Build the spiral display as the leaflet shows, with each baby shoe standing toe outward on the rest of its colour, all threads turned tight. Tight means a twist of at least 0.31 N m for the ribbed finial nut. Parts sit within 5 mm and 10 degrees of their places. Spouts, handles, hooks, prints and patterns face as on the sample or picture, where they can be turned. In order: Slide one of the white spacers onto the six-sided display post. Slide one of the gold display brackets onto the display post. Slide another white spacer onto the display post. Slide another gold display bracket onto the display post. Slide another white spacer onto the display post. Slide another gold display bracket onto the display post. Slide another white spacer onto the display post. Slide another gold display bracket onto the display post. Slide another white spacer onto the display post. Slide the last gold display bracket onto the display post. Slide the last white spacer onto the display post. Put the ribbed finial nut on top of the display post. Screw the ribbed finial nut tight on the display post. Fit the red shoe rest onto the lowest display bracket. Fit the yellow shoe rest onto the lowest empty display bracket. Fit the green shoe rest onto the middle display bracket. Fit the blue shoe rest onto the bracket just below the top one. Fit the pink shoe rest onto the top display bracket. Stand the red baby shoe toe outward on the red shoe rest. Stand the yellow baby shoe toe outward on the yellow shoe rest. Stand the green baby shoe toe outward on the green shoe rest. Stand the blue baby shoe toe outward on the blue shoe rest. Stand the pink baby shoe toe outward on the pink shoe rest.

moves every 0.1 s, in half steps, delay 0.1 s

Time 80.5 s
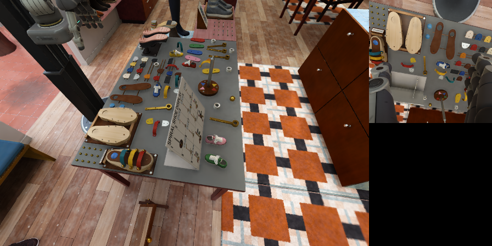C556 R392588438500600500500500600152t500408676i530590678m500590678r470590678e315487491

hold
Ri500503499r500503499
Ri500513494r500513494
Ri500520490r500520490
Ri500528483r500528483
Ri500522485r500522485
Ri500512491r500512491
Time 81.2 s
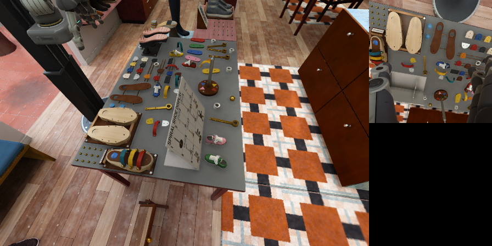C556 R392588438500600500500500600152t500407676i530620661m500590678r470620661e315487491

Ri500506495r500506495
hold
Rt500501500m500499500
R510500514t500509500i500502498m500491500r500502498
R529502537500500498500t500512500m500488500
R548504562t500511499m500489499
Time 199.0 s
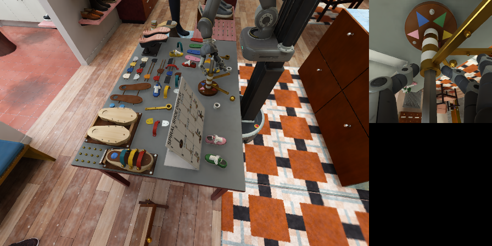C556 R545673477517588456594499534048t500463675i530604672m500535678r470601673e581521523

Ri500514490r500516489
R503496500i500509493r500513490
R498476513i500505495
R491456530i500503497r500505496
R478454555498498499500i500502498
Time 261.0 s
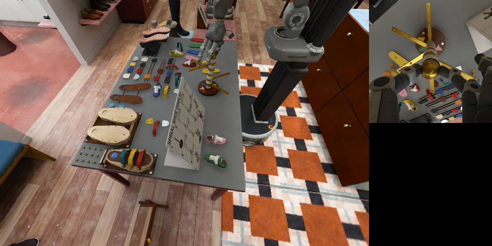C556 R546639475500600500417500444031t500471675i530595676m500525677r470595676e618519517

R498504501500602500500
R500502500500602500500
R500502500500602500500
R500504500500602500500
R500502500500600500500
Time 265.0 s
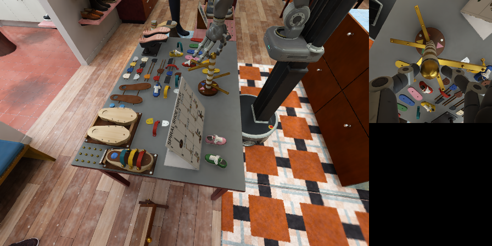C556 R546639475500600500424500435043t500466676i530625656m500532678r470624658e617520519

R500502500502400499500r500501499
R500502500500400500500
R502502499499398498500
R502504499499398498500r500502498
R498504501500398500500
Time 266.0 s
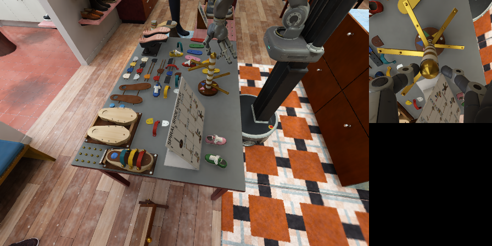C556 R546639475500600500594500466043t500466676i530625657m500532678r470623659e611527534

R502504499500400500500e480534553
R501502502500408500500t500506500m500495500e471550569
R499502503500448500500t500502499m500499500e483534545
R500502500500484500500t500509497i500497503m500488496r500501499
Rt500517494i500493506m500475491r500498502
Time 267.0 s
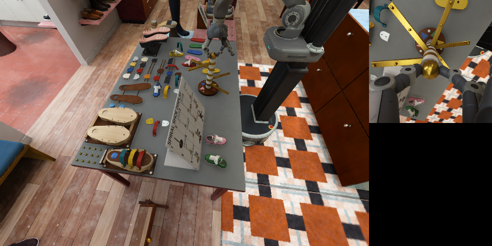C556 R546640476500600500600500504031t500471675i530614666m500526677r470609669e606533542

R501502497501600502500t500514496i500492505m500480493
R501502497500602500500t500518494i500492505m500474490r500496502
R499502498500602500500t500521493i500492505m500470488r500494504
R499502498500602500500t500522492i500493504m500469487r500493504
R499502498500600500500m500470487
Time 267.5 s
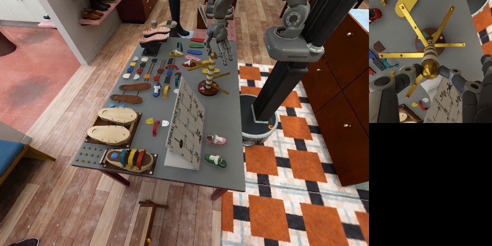C556 R546640475500600500559500419031t500471676i530602673m500525677r470604673e611526533

R499502498500600500500t500521492m500471488r500499500
R499502498501602502500i500498501m500472488r500499500
R499502498501602502500t500520493m500472489r500498501e520484475
R499502498500600500500r500496502
R497502499500600500500
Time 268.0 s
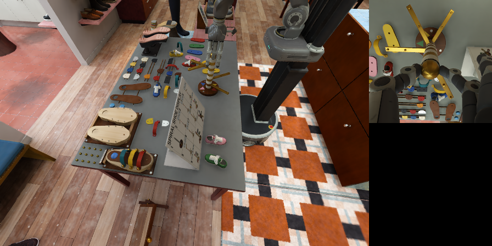C556 R546640475500600500465500406030t500471675i530598675m500525677r470599675e614523526

R497502499500600500500
R497502499500602500500
R498502501501602502500
R500502500501600502500
R498502501500600500500
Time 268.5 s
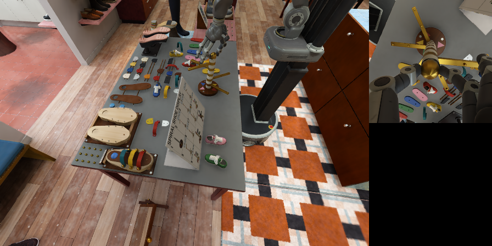C556 R546640476500600501401500487031t500471675i530598675m500525677r470597676e617520518

R498502501498602501500e516490485
R500502500501602502500
R500502500500600500500i500499500m500473489r500499500
R500502500500600500500
R500502500500602500500
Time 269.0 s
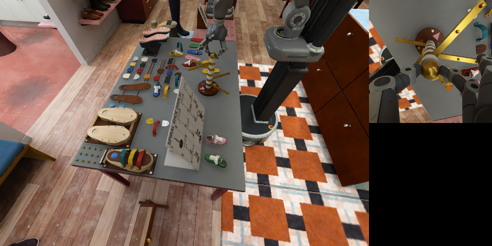C556 R546640476500600500427500568031t500471675i530597676m500525677r470596676e619519513

R500502500500602500500t500519493i500498501r500499500
R500502500500602500500
R500502500501600502500e515492490
R500502500501600502500
R500502500500600500500
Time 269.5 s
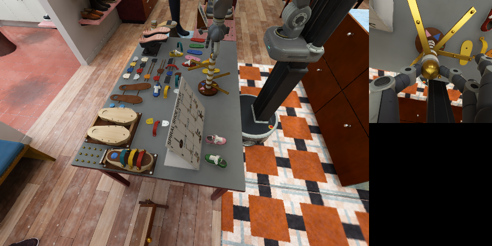C556 R546640476500600500517500599031t500471675i530595676m500525677r470595676e621518508

R502502499500602500500m500473489
R502502499500602500500t500509498m500487496
R502502499500600500500t500499500m500500501
R502502499500578500500t500498500m500501500
R502502499500536500500t500497500m500502500
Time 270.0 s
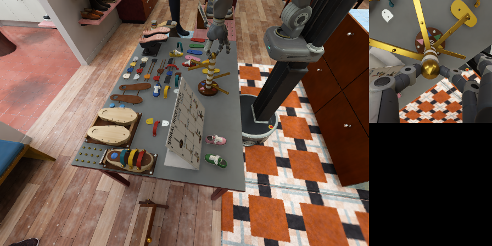C556 R546640476500600500590500543033t500470676i530595676m500527678r470595676e622517504

R500502500t500497499m500503499
Rt500498500
hold
R500502500500476500500i500514492m500502500r500514493
R501502502500434500500t500499500i500520488m500502501r500517491
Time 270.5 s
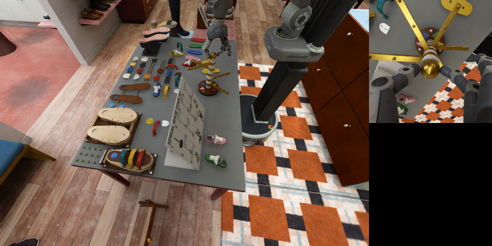C556 R546640475500600500593500537040t500467676i530595676m500530677r470595676e622517504

R499502503500408500500i500520487r500517490
R499504503500400500500i500515489r500516489e502498523
R500504500500398500500i500511492r500514490
R500502500500400500500r500510492
R500502500500400500500i500504497
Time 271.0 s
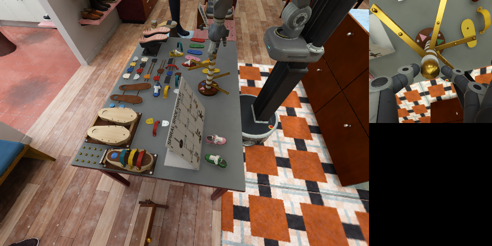C556 R546640476500600501529500596042t500466676i530622659m500532678r470622659e621518508

R498502501500400500500i500502498r500502498
R498502501499400498500r500504496
R500502500499398498500i500501499
R499504498500398500500e500500523
R499502498500400500500
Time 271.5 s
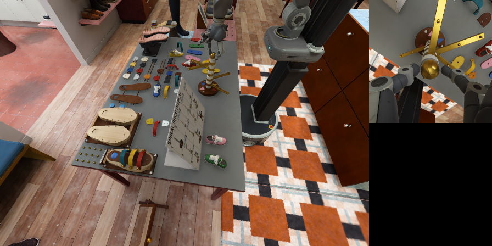C556 R546640476500600500436500577042t500466676i530625657m500532678r470622660e619519513

R500502500500400500500r500503497
R500504500500400500500
R500504500500400500500
R499502498499400498500
R500502500499400498500e497504527
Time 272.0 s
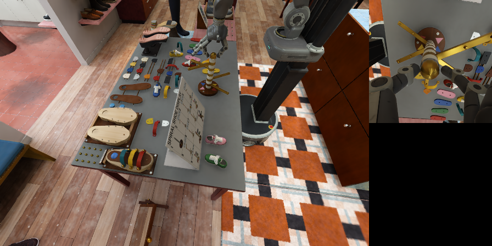C556 R545640475500600500402500480042t500466676i530625657m500532678r470621660e617520519

R500502500500398500500r500503497
R500502500500400500500
R501502497502398499500
R502504499500396500500r500503497e496508527
R502504499500394500500
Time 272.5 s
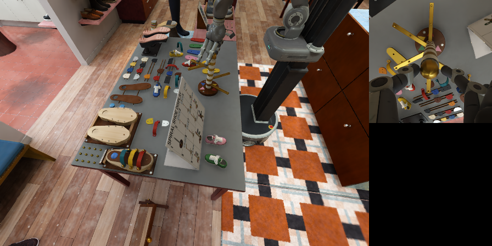C556 R546640475500600500455500411042t500466676i530625657m500532678r470620661e614523526

R501502502500396500500
R500502500500396500500r500503497
R500504500500398500500e492512531
R501502502502400499500r500503497
R501502502502400499500r500503497
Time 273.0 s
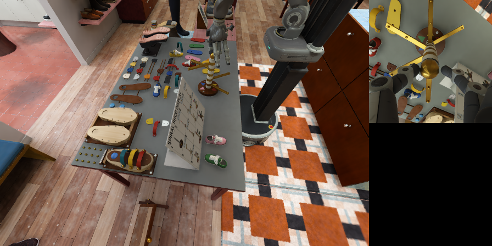C556 R546640475500600500551500414043t500466676i530625657m500532678r470618663e610527534

R501502497500400500500
R500504500500400500500
R501504502500398500500t500506500m500493500r500509492e486528542
R501504502499396498500t500502500m500498500r500509492e468556568
R499502503499412498500t500510498i500496503m500485496r500506495e464564569
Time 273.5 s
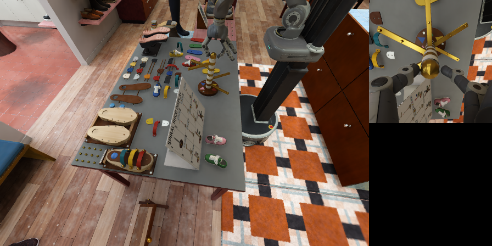C556 R546640475500600500600500496038t500468676i530625657m500529678r470618663e604536546

R498502501500454500500t500520493i500493506m500471488r500501500
Rt500529488i500493506m500458479r500496503
Rt500527489i500492506m500460481r500493506
Rt500528489i500492506m500460481r500492506
R501502497500518500500t500529489i500492506m500458480r500492506e514480486
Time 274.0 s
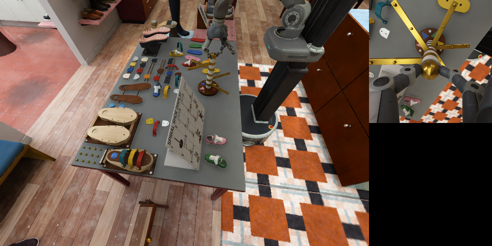C556 R546640476500600500596500527031t500471675i530614665m500526677r470614666e602541551

R503502497500560500500i500492505r500492505e535444450
R503502497500594500500t500525490i500492505m500462482r500494504e547426428
R500502496501604502500t500528489i500492505m500458480
R500500496501604502500i500492505r500496502
R499500496500602500500i500493504r500498501
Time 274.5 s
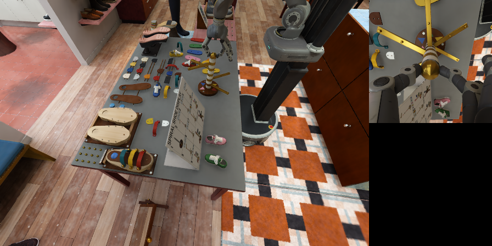C556 R546640476500600501586500448031t500471675i530603673m500525677r470605672e609529538

R499502496498602501500i500496502r500498501
R499502496499602503500r500497501
R499500496501602502500
R497502497500602500500i500498500r500497501
R497502497500600500500r500496502
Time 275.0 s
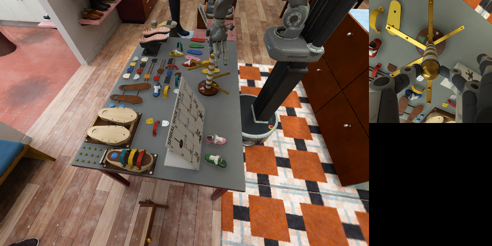C556 R546640475500600500514500401031t500471675i530598675m500525677r470600674e613524529

R497500499500602500500t500529488i500498501r500495502e519484476
R497502499500602500500i500498501
R497502499501602502500
R497502499501602502500
R498502501500602500500
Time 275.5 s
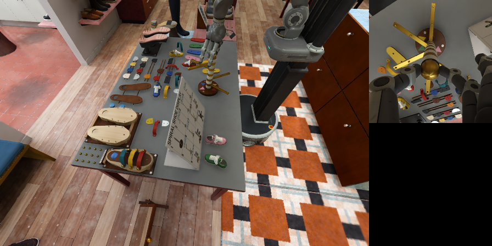C556 R546640475500600500425500434031t500471675i530595676m500525677r470595676e616521522

R496502501500600500500
R498502501500600500500e516488481
R499502503501602502500
R499502503500602500500
R499502503500602500500
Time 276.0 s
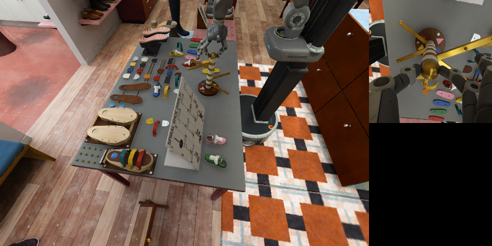C556 R546640475500600500407500536031t500471675i530595676m500525677r470595676e618519515

R501502502500602500500
R501502502500602500500
R501502502500584500500
R501502502500544500500e512494498
R501502502500512500500
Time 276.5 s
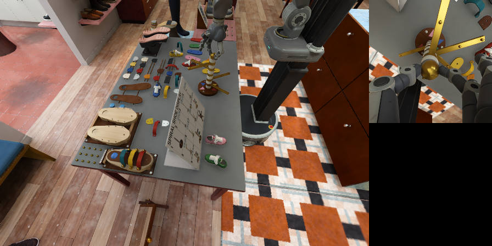C556 R545640476500600500458500591031t500471675i530595676m500525677r470595676e619518511

Rt500526490i500499500m500462483r500499501
Rt500529488m500459479
R501502502500508500500r500499500
R503502501500530500500
R503500501500548500500
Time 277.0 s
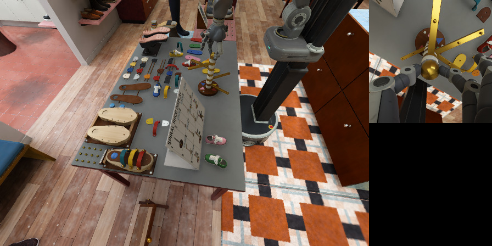C556 R545640476500600500465500594031t500471675i530594676m500525677r470594677e620518511

R502500499500554500500
R502502499500556500500
R502502499500554500500t500528489m500460481
R502500499500554500500
R502500499500554500500t500529488m500458479
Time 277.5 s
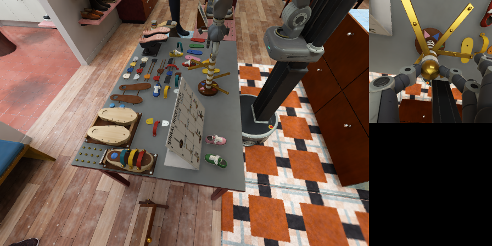C556 R546640476500600500515500599031t500471675i530594676m500525677r470594676e621518508

R502502499500554500500
R502500499500554500500
R504500499500554500500
R504502499500554500500
R502502499498554501500e511496500
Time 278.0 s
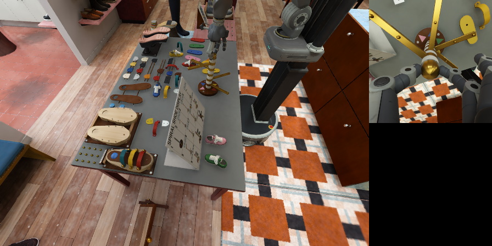C556 R546640476500600501566499575030t500472675i530594676m500525677r470594676e622518505

R500500500498556501500
R500500500500548500500
hold
R500502500501508502500
hold
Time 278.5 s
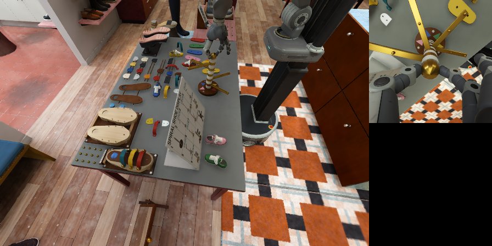C556 R546640476500600500586499551030t500472675i530594676m500525677r470594676e622518504

R500502500500500500500
hold
hold
hold
hold
R501500502498496501500t500520493m500470488
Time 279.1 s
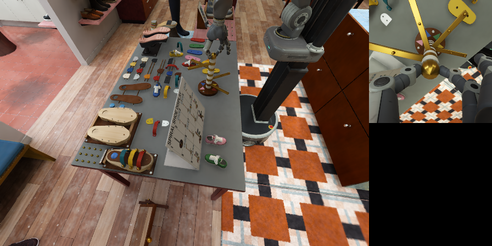C556 R546640476500600501585499552030t500472675i530594676m500525677r470594676e622518504

R503500501498490501500t500506498m500491497
R503500501498484501500t500499500m500501500
R501500502500476500500t500498500m500502500
R501502502500456500500t500498500m500503500
R500502500500438500500
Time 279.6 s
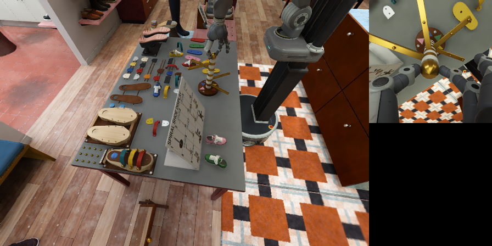C556 R546640476500600500566500575037t500468675i530594676m500528677r470594676e622517506

R500502500500428500500t500499500i500502499m500503500r500502499
R501502502500426500500t500499501i500531481m500497501r500531481
R500502500500426500500
R500504500500432500500
R500504500500460500500m500499500
